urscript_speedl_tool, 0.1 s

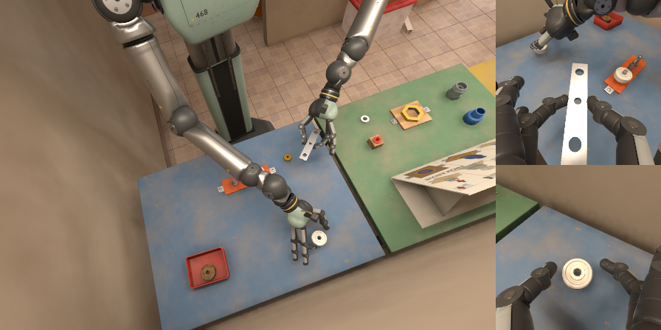R 140 851 111, 59 61 -53, -61 -10 -79, 58, tips 0 -38 145, 23 100 131, 0 37 147, -23 103 129. L 132 767 408, -37 58 -73, -89 0 46, 20, tips 0 19 145, 23 -78 145, 0 -19 146, -23 -78 145. Base. Camera 903, -10 91 40, 99 11 0

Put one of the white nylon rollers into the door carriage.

speedl(in_tool([0.000, 0.000, 0.000, 0.00, 0.00, 0.00]), a=5) # right
rq_move(139) # right
set_thumb([0.000, 0.000, 0.000]) # right
set_index([0.000, 0.000, 0.000]) # right
set_middle([0.000, 0.000, 0.000]) # right
set_ring([0.000, 0.000, 0.000]) # right
speedl(in_tool([0.003, 0.004, 0.001, 0.00, 0.00, 0.00]), a=5) # left
rq_move(244) # left
set_thumb([0.000, 0.000, 0.000]) # left
set_index([0.000, 0.000, 0.000]) # left
set_middle([0.000, 0.000, 0.000]) # left
set_ring([0.000, 0.000, 0.000]) # left
set_base([0.000, 0.000, 0.00])
